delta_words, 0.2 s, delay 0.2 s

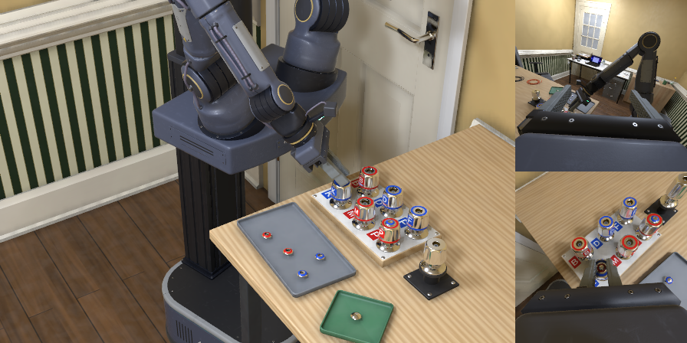R 157 1055 1429, 64 76 -8, -13 0 -99, 19. L 222 755 1709, -61 7 -79, -79 -13 60, 110. Camera 1145, -1 59 81, 100 2 0

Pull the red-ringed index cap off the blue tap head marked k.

R up 5 away 1 tipaway 0 close 19 L right 1 near 1
